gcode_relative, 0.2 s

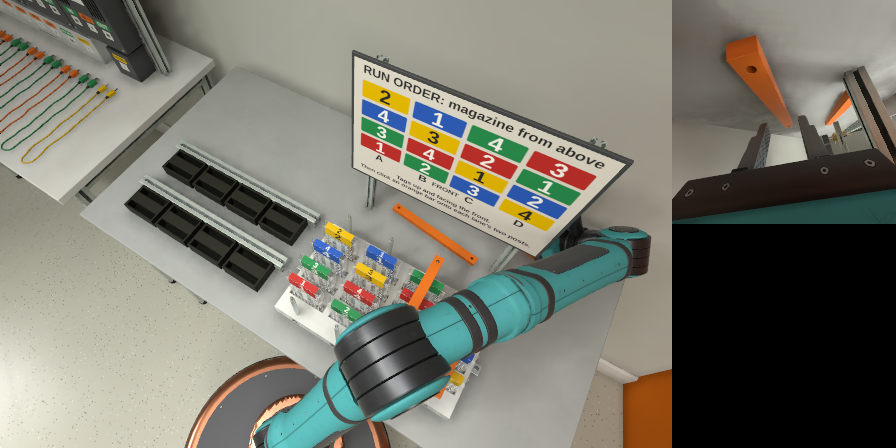R 743 -177 45, 11 75 -65, -99 15 1, 40. Base. Camera 154 -116 905, 37 31 -88, 59 -81 -3

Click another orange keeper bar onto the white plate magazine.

G91 G1 X3.6 Y3.9 Z-15.3 A-0.5 B-0.4 C0.5 S39.9
